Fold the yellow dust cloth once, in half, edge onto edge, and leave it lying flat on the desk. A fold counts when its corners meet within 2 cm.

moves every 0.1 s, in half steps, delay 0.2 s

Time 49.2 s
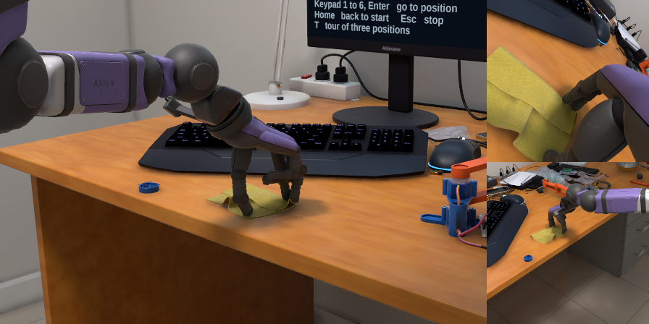C515 R506590529507600499581495558062t515509622i524586623m507587624r491531579l482533570e440531442

Rt500508500i500494500m499491499
Rt500512500i500491500m500488500
Ri500491500m500488500
Ri500493500m500495500
Rt501505500i500493500m500496500
Rt501504500
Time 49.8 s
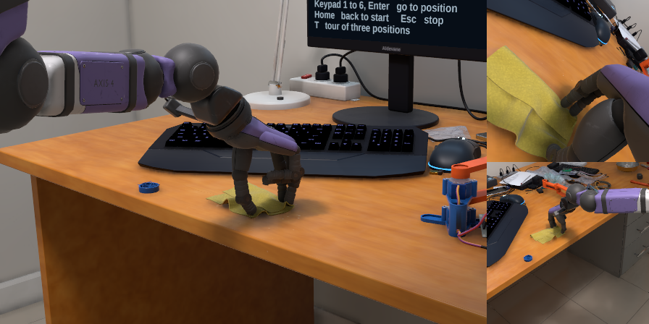C515 R506590529507600499581495558042t514518622i524577623m506574623r491531579l482533570e440531442

Rt501499499i500494499m500496499l501500500
Rt501507498i499489498m500491498r500499496l501499497
Rt501511497i499488498m500489497l502499496
Rr500499496l502499496
Rt501505500i500496500m500496500r500499496l502499496
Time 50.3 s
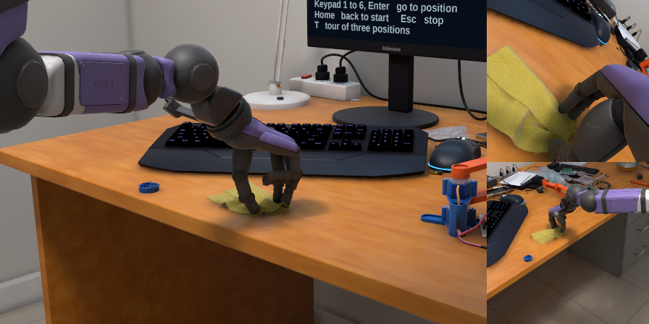C515 R506590529507600499581495558026t515524620i523565622m506566622r491531577l482532568e440531442

R501502502t500499501m500499501r500499496l501499496
R500504500t500497502r500499496l501499496
R502504499m500500501r500499496l500500498
Rt500496501
R499506498i501500500r500501498l500501502
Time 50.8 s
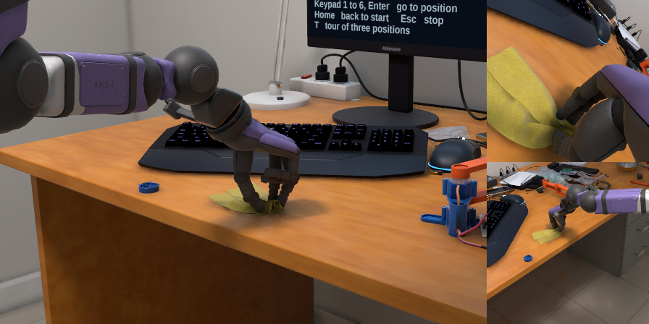C515 R506590529507600499581495558014t515530620i523559622m506560621r491529571l484530561e440531442

Rr500501500l500501504
R495504496t500496502r500501502l500501505
R494504494t500495502m500500501r500500502
R494504494i500501501r500500502l500501504
R494506494
R493506492r500501501l500500503
